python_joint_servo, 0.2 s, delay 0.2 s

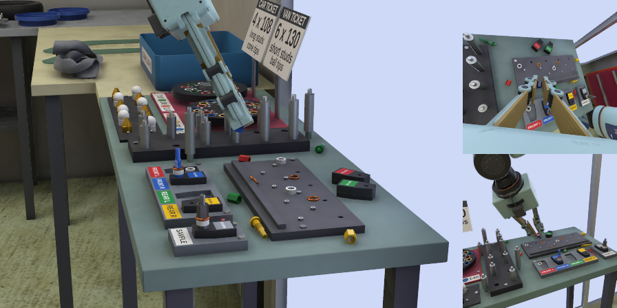R joints 23 52 72 -31 76 -84, 756 -494 908, -44 -35 -83, -88 35 32, 14. Torso joints 18. Camera -410 -229 1208, 93 -20 -29, -21 -98 0
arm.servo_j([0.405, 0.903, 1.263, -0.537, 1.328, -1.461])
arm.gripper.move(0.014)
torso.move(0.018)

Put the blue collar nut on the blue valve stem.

arm.servo_j([0.541, 0.969, 1.061, -0.094, 1.601, -1.889])
arm.gripper.move(0.011)
